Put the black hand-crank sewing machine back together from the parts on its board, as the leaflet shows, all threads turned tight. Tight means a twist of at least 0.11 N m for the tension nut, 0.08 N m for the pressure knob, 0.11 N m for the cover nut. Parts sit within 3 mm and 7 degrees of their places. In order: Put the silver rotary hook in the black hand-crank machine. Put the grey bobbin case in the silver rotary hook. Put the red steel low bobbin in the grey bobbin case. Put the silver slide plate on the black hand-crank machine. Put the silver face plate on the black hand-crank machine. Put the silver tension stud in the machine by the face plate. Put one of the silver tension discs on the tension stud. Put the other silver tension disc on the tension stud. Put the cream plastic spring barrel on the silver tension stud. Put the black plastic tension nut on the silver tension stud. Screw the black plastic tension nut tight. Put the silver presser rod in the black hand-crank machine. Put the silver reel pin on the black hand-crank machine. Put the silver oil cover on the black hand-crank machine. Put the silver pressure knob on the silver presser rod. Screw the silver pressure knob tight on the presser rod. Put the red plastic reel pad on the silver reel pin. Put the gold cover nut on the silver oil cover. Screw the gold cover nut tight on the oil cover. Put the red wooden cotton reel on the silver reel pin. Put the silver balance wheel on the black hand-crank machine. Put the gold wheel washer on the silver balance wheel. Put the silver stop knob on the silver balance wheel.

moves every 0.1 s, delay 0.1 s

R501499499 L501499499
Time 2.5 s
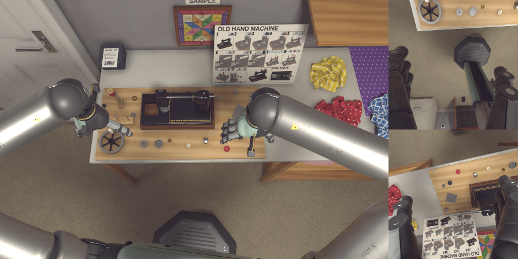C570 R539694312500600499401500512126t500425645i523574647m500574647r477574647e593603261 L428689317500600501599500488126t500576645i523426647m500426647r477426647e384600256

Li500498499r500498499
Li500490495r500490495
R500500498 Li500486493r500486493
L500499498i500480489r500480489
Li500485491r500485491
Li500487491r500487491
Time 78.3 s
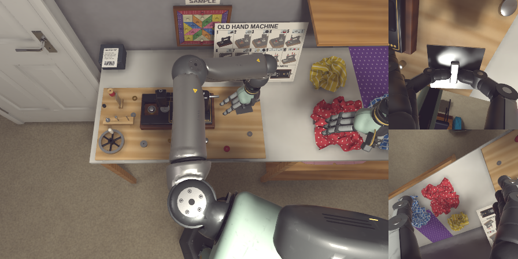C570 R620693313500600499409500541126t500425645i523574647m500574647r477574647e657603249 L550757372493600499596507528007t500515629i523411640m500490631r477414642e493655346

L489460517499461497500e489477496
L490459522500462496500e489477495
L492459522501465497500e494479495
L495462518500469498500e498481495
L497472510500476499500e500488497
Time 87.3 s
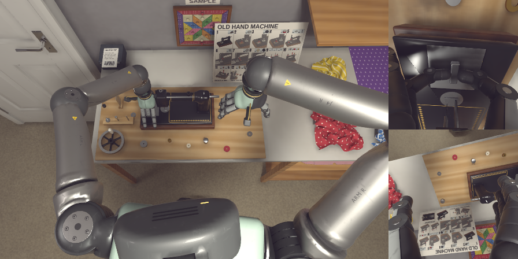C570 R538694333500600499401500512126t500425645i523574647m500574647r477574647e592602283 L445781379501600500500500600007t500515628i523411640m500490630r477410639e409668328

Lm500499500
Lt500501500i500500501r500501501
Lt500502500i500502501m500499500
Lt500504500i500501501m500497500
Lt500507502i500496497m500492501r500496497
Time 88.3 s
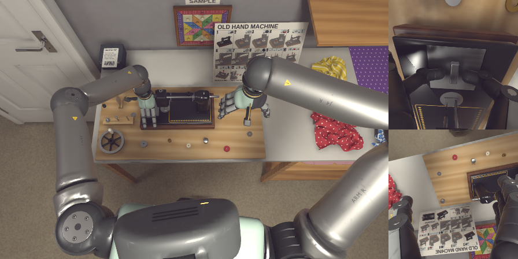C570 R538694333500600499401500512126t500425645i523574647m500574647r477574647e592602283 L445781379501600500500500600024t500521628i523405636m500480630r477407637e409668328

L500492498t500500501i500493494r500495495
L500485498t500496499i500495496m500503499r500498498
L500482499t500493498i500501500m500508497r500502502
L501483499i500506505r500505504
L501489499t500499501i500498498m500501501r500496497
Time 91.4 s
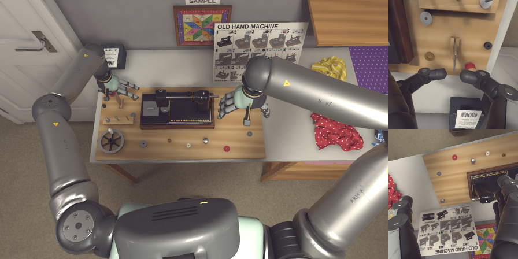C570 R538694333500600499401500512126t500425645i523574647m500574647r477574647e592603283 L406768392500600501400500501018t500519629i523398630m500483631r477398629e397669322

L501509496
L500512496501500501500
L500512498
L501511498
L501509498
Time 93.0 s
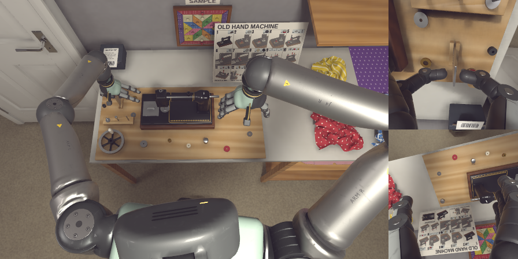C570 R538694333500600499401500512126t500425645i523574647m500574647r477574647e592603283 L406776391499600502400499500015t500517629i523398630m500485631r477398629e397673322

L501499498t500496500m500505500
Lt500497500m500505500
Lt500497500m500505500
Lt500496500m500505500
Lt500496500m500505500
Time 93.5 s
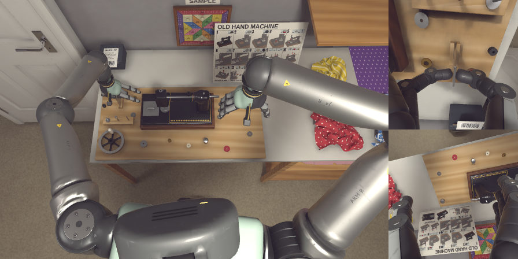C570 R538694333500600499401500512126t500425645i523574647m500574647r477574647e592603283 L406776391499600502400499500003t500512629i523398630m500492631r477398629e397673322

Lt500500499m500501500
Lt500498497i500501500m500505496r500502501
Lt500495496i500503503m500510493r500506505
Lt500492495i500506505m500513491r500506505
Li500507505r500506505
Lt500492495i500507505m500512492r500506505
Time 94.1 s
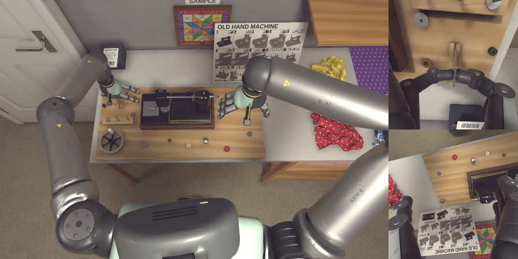C570 R538694333500600499401500512126t500425645i523574647m500574647r477574647e592603283 L406776391499600502400499500000t500511628i523402633m500495630r477402633e397673322

Li500507505r500507505
Li500507504r500507504
Lt500492496i500507504r500507504
Lr500507504
Li500506503r500507504
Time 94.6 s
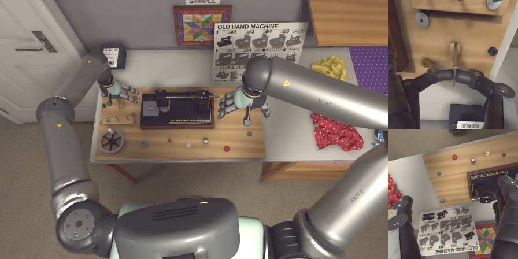C570 R538694333500600499401500512126t500425645i523574647m500574647r477574647e592603283 L406776391500600502400500500000t500510628i523414641m500495630r477412640e397673322

Lm500513492r500507504
Li500505502r500507503
Li500504502
hold
hold
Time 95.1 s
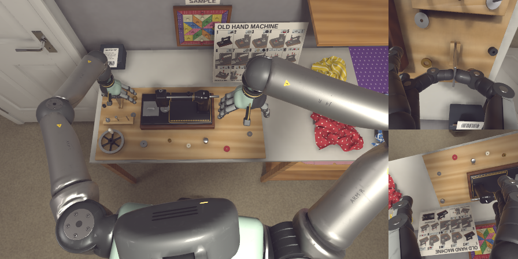C570 R538694333500600499401500512126t500425645i523574647m500574647r477574647e592603283 L406776391500600502400500500000t500510628i523421644m500494630r477422645e397673322

L500491498
L500484498
L501477499
L502473499
L509466499
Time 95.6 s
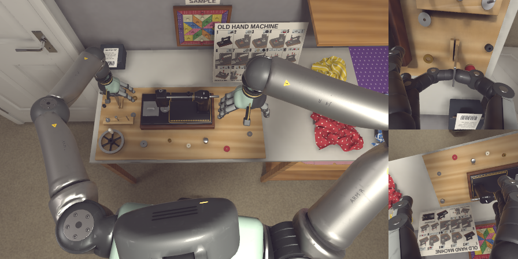C570 R538694333500600499401500512126t500425645i523574647m500574647r477574647e592603283 L406769391500600502400500500000t500510628i523422645m500495630r477423645e395670321

L518462497499501499500e502479503
L530459496499502499500e506473505
L538457494499502500500e510469506
L543456491499502499500e511466504
L544460488500502497500e508469501
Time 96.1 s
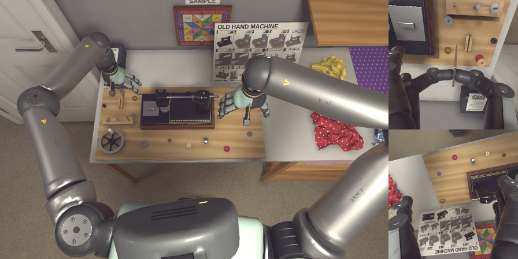C570 R538693333500600499401501512126t500425645i523574647m500574647r477574647e592602283 L419748389501600501400500502000t500510628i523422645m500495630r477423645e395657322

L545462485501501496500e505475499
L546462484501500496500e507474499
L546464485500499497500e513474501
L546465487499498498500e520474503
L543468489499498499500e523477504
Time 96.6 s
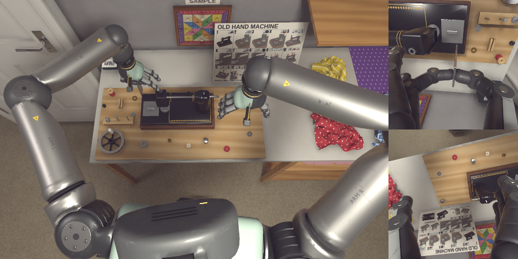C570 R538693333500600499401501512126t500425645i523574647m500574647r477574647e592603283 L444728382506600503400506503000t500510628i523422645m500495630r477423645e397641321

L538474490499498500500e525478504
L525489493500498500500e518488504
L510504496e509500504
L502508498
hold
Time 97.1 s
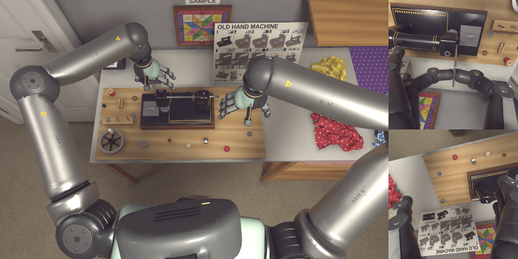C570 R538694333500600499401500512126t500425645i523574647m500574647r477574647e592603283 L458722379506600503400506500000t500510628i523422645m500495630r477423645e406633322

hold
hold
hold
L501501498499499500500
L500503497
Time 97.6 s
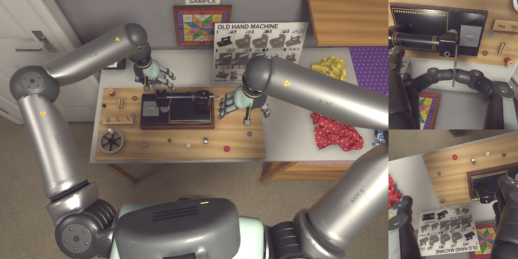C570 R538694333500600499401500512126t500425645i523574647m500574647r477574647e592603283 L457723379507600502400507500000t500510628i523422645m500495630r477423645e406633322

L499504498
L499503498
L500502498
L500501498
L500501499
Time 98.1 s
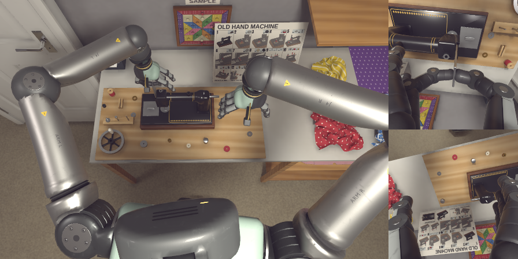C570 R538694333500600499401500512126t500425645i523574647m500574647r477574647e592603283 L457725378506600502400507499000t500510628i523422645m500495630r477423645e406634322

L500502499
L501503499
L500499499
hold
hold
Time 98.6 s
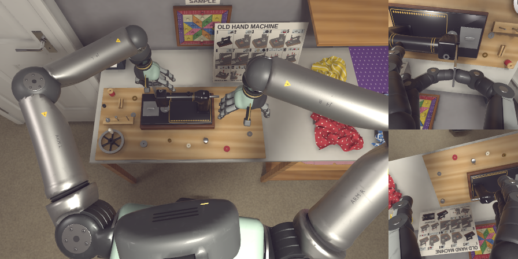C570 R538694333500600499401500512126t500425645i523574647m500574647r477574647e592603283 L457725378506600502400506499000t500510628i523422645m500495630r477423645e406634322

hold
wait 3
L500498499
L500497499
L500498499501499501500
hold
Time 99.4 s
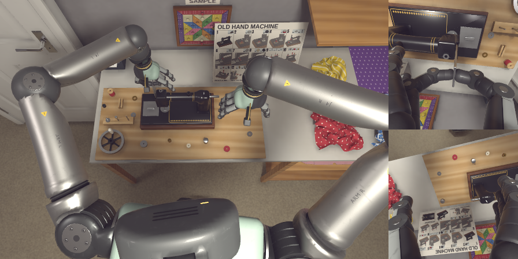C570 R538694333500600499401500512126t500425645i523574647m500574647r477574647e592603283 L457725378507600502400507499000t500510628i523422645m500495630r477423645e406634322

L500500498
L500501499
L500502499
L500501499
L500501498
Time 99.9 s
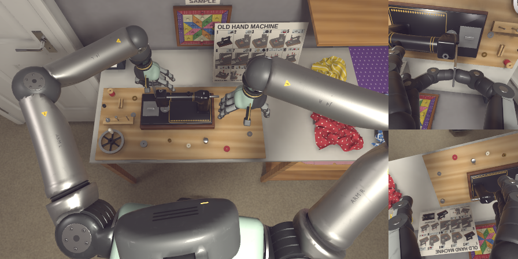C570 R538694333500600499401500512126t500425645i523574647m500574647r477574647e592603283 L457726379506600502400506498000t500510628i523422645m500495630r477423645e406635323

L500501498
L500501499
L500501499
L501502499
L501502498
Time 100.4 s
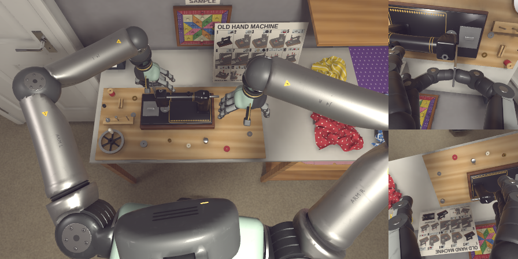C570 R538694333500600499401500512126t500425645i523574647m500574647r477574647e592603283 L457727379506600502400506498000t500510628i523422645m500495630r477423645e406635323

L500501498
L500501499
L500502499
L500502498
L500504498
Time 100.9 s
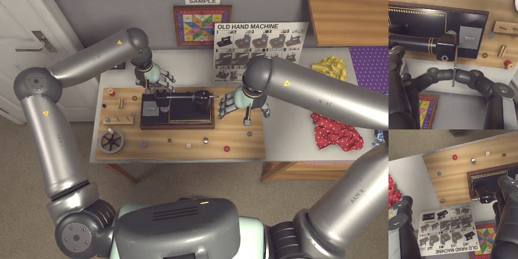C570 R538694333500600499401500512126t500425645i523574647m500574647r477574647e592603283 L457728379506600502400506498000t500510628i523422645m500494630r477423645e406636323

L500499499
hold
hold
hold
hold
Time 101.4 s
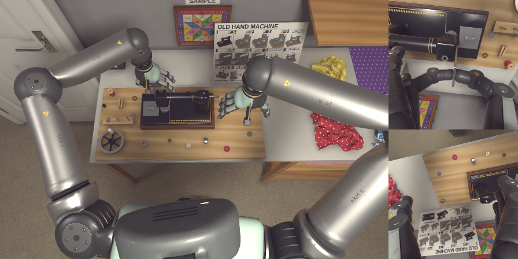C570 R538694333500600499401500512126t500425645i523574647m500574647r477574647e592603283 L457728379506600502400506498000t500510628i523422645m500494630r477423645e406636323

hold
hold
L500498499
L500497499
hold
L501499499500501500500
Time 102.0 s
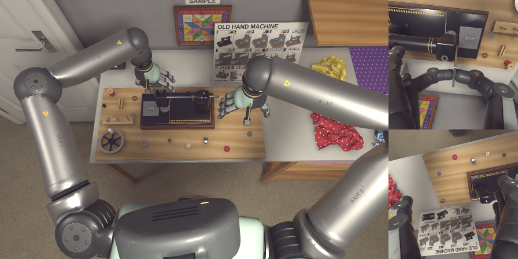C570 R538694333500600499401500512126t500425645i523574647m500574647r477574647e592603283 L457728379506600502400506498000t500510628i523422645m500495630r477423645e406636323

hold
L500501499
L500503499
L500504498
L500504498
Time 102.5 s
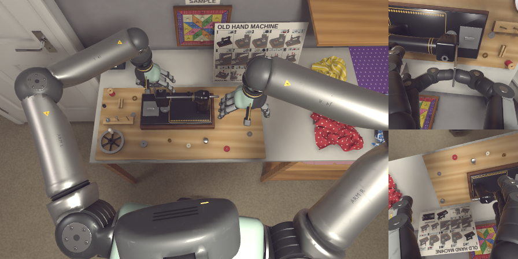C570 R538694333500600499401500512126t500425645i523574647m500574647r477574647e592603283 L457729379506600502400506499000t500510628i523422645m500495630r477423645e406636323

L500504498
L500505499
L500505499
L500505498
L500504498
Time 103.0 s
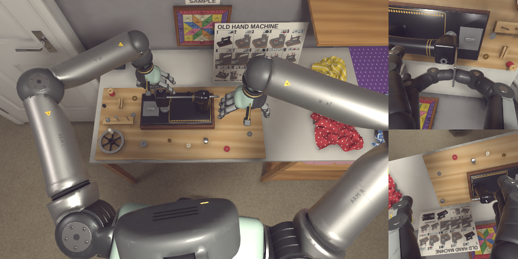C570 R538694333500600499401500512126t500425645i523574647m500574647r477574647e592603283 L457732379506600502400506499000t500510628i523422645m500495630r477423645e406638324

L500504499
L500504499
L501504499
L501505498
L500505498
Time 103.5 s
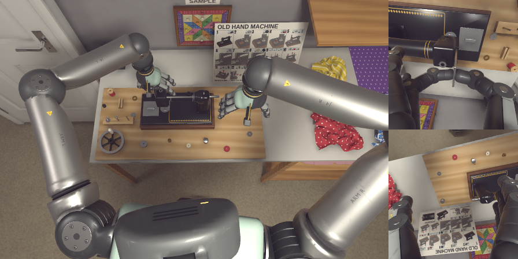C570 R538694333500600499401500512126t500425645i523574647m500574647r477574647e592603283 L457735379506600502400506499000t500510628i523422645m500495630r477423645e406640324

L500504498
L500504499
L500504499
L500504499
L500505499
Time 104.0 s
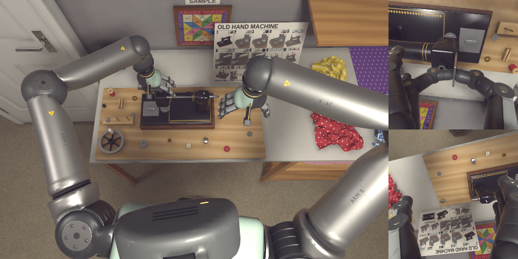C570 R538694333500600499401500512126t500425645i523574647m500574647r477574647e592603283 L457738379506600502400506499000t500510628i523422645m500495630r477423645e406642325

L500505498
L500505498
L500504499
L500504499
L501503499
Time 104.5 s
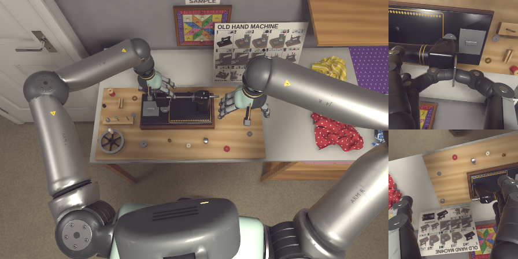C570 R538694333500600499401500512126t500425645i523574647m500574647r477574647e592603283 L457741379506600502400506499000t500510628i523422645m500495630r477423645e406643325

L500503499
L500502498
L500501498
L500499499
hold
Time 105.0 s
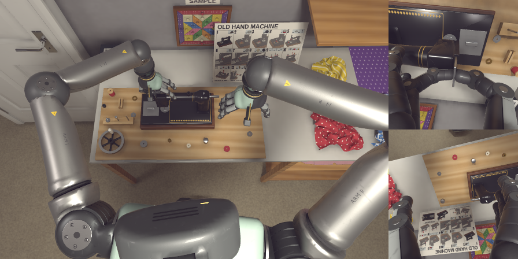C570 R538693333500600499401500512126t500425645i523574647m500574647r477574647e592603283 L457743379506600502400506499000t500510628i523422645m500495630r477423645e406644325

hold
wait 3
Lt500496498m500509495
Lt500499499m500502499
Lt500501500m500499500
hold
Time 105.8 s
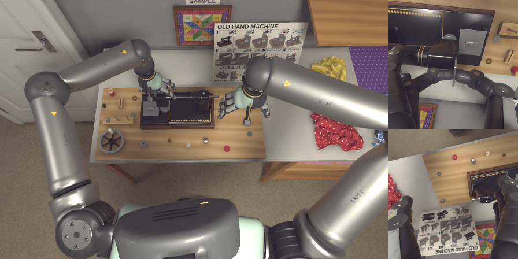C570 R538694333500600499401500512126t500425645i523574647m500574647r477574647e592603283 L457743379506600502400506499000t500511629i523422645m500494630r477423645e406644325

Lt500501500m500499500
Lm500499500
Lt500504500i500498499m500495500r500498499
Lt500509500i500488494m500489500r500489494
Li500486492m500488500r500483491
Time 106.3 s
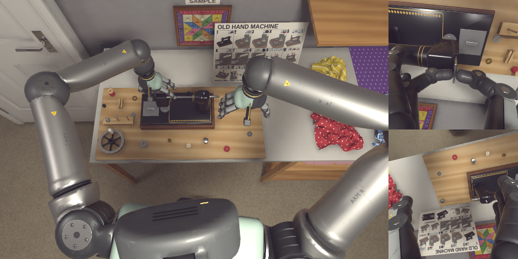C570 R538694333500600499401500512126t500425645i523574647m500574647r477574647e592603283 L457742379506600502400506499004t500514629i523421645m500492630r477422644e406644325

Lt500504500i500486492m500489501r500485491
Lt500499500i500489492m500491501r500486491
Lt500498500i500490492m500492502r500490493
L503497499i500492493m500492503r500493494
L503491499
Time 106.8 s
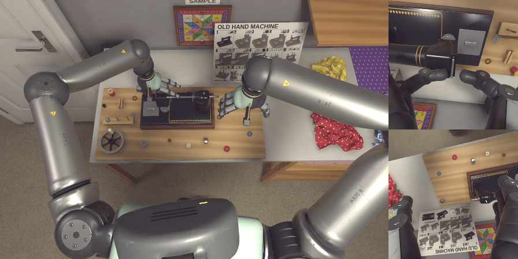C570 R538694333500600499401500512126t500425645i523574647m500574647r477574647e592603283 L456743379505600502400506499016t500518629i523402633m500484628r477399631e406644325

L503486499m500493504r500498498
L501485498m500500501
L500489498m500505500
L500494498m500506499
Lr500496496
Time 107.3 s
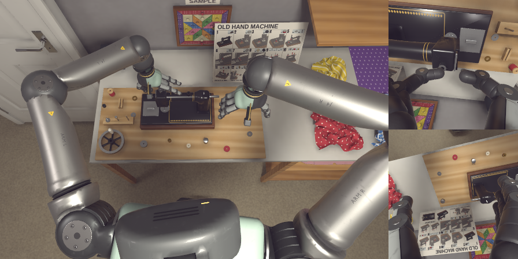C570 R538694333500600499401500512126t500425645i523574647m500574647r477574647e592603283 L457737379506600502400506499019t500518629i523398629m500481631r477400632e406642325

L500499499
hold
hold
hold
L500500499
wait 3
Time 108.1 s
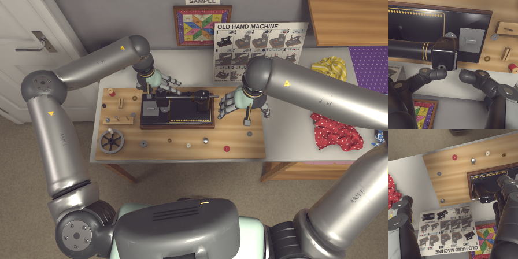C570 R538694333500600499401500512126t500425645i523574647m500574647r477574647e592603283 L457737379506600502400506499016t500518629i523398629m500484631r477400631e406642325

L493495499500492500500t500501499m500501499r500498498
L486490500499484500500t500499500m500501500r500496496
L480486502498475501500
L477484502497469502500t500499500r500496496
L473485503497465502500e498491497
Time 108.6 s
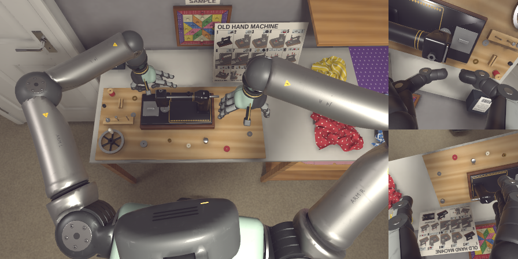C570 R538694333500600499401500512126t500425645i523574647m500574647r477574647e592603283 L450733380504600502404505471015t500517629i523398629m500484631r477400631e403641323

L470487504498463502500e497489496
L466490506499463502500e492497495
L464493506500464501500e490500495
L461494506500462501500e490497494
L462494506500462501500e491500495
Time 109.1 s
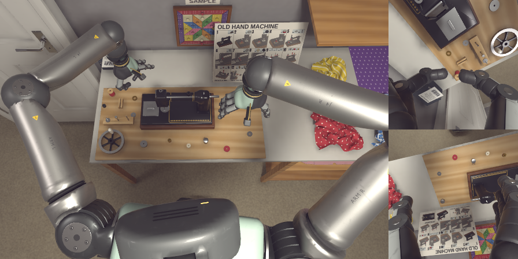C570 R538694333500600499401500512126t500425645i523574647m500574647r477574647e592603283 L433728383502600501445502417015t500517629i523398629m500485631r477400631e397638320

L468496506500466501500e495504498
L473498506500470501500
L482499505500478501500
L489500502500486501500
L495500500500492500500
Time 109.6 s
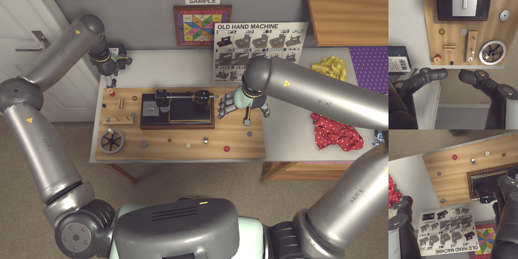C570 R538694333500600499401500512126t500425645i523574647m500574647r477574647e592603283 L418727387501600501496501400015t500517629i523398629m500485631r477400631e393640318

hold
hold
L501499499
hold
B499501500
B494506500
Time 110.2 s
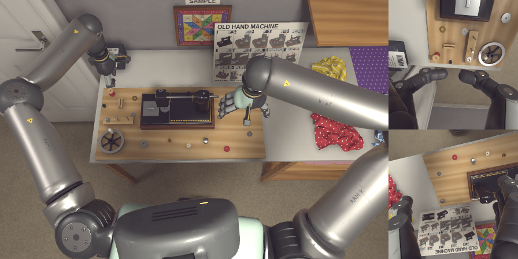C570 R538694333500600499401500512126t500425645i523574647m500574647r477574647e592603283 L417727387501600501501501400015t500517629i523398629m500485631r477400631e393640318

B483516499
B472527498
L494497493501500500500 B465534498
B462537499
B464535499
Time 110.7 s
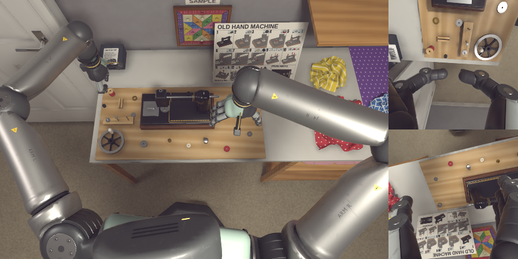C570 R528694324500600499401500513126t500425645i523574647m500574647r477574647e582603273 L407727379500600501500501400015t500517629i523398629m500485631r477400631e381640309

L502501501 B472527499
B482517499
hold
hold
hold
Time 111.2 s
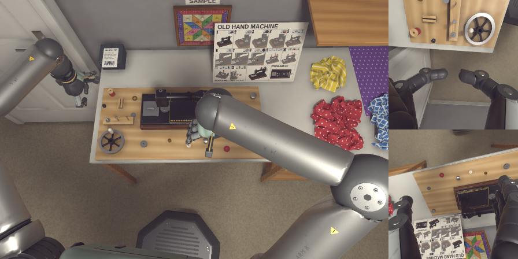C570 R513693312501600499401501513126t500425645i523574647m500574647r477574647e568603262 L392727367501600501500501400015t500517629i523398629m500485631r477400631e370640299

hold
hold
hold
hold
hold
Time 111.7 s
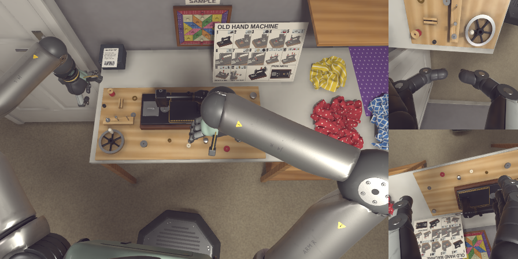C570 R514693312500600499401501513126t500425645i523574647m500574647r477574647e568603262 L393727367500600501500501400015t500517629i523398629m500485631r477400631e369640298

hold
hold
hold
R499503497e498505502 L499503497e502505502
R499510497e498512502 L499509498e503512502
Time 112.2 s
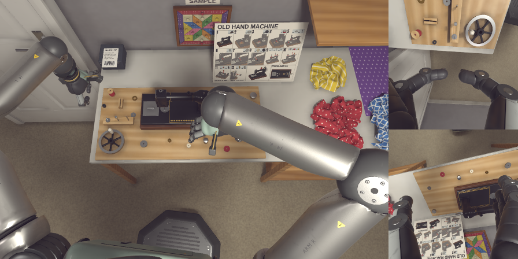C570 R514694313500600499401500513126t500425645i523574647m500574647r477574647e568603262 L393727368500600501500501400015t500517629i523398629m500485631r477400631e369641299

R500517498e498519502 L500516498e504519502
R501522500e499523502 L502522499e504524503
R502527500e499525504 L502526499e503526503
R502526499e500525504 L501526499e503525503
R501521498e499522502 L500521499e503522502
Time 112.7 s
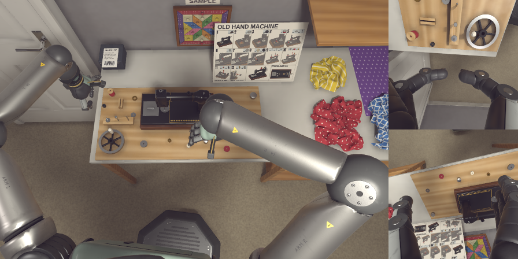C570 R514704313500600499401500513126t500425645i523574647m500574647r477574647e568613263 L393738368500600501500501400015t500517629i523398629m500485631r477400631e369650299

R500519498e498521501 L500518498e503521502
R500521498e498522502 L501520498e503523502
R501520498e499522502 L501520498e503523502
R501519499e499521502 L501519499e503521502
R501518499e499521502 L501518499e503520502
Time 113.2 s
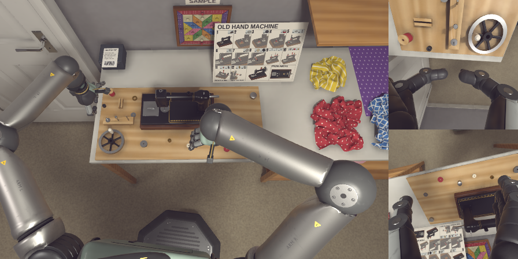C570 R514716312500600499401500513126t500425645i523574647m500574647r477574647e568624263 L393750368500600501500501400015t500517629i523398629m500485631r477400631e369662299

R501518499e498520502 L501517499e503520502
R501519498e498520501 L500517498e503520502
R500519498e498521501 L500518498e503521502
R500516499e498520500 L501516499e503520502
R501510499e498515500 L501510499e504515502
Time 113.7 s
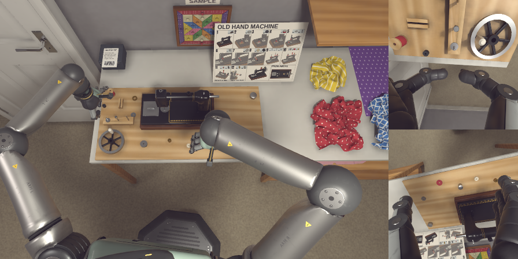C570 R514727312500600499401500513126t500425645i523574647m500574647r477574647e568635263 L393760368500600501500501400015t500517629i523398629m500485631r477400631e369672299

hold
hold
hold
hold
hold
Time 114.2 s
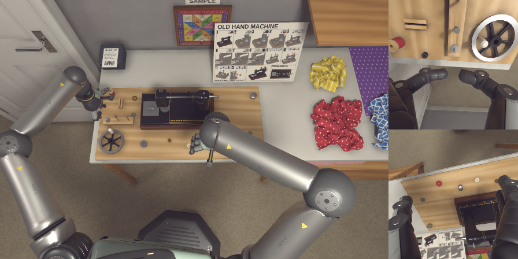C570 R514729312500600499401500513126t500425645i523574647m500574647r477574647e568638262 L393763368500600501500501400015t500517629i523398629m500485631r477400631e369676299

L500510500
L499520500
L499526500
L499527500
L500523500
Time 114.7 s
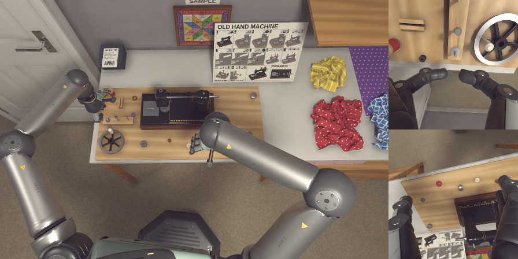C570 R514729312500600499401500513126t500425645i523574647m500574647r477574647e568639262 L393770368500600501500501400015t500517629i523398629m500485631r477400631e369680300

L501516499
L501508498
hold
hold
hold
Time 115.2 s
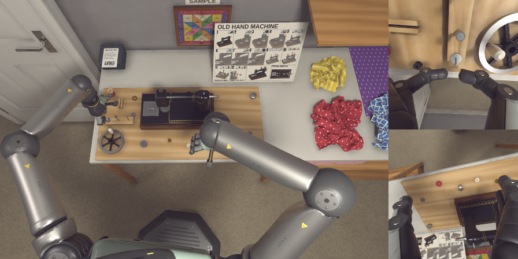C570 R514729312500600499401500513126t500425645i523574647m500574647r477574647e568639262 L392778368500600501500501400015t500517629i523398629m500485631r477400631e369684301

L500505497
L500511496500499500500
L500513496
L501513498
L501512499
